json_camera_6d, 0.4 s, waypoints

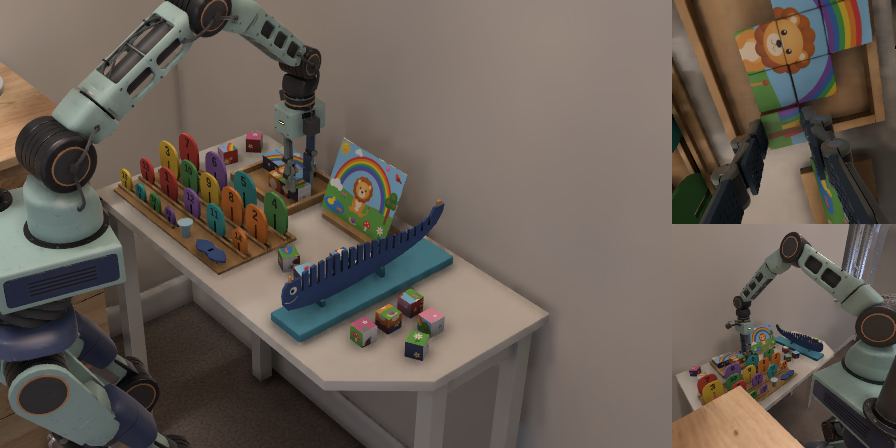R -80 -100 2409, -2 84 55, 77 -34 54, 35. Base. Camera 1312, 1 -83 -55
{"arm": {"position": [-0.080, -0.100, 2.409], "rotation": [-0.639, -0.433, 0.636, 0.769, -0.336, 0.544], "gripper": 0.035}, "base": [0.000, 0.000, 0.000]}

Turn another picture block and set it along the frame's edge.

{"arm": {"position": [-0.080, -0.094, 2.412], "rotation": [-0.638, -0.434, 0.636, 0.769, -0.336, 0.543], "gripper": 0.050}, "base": [0.000, 0.000, 0.000]}
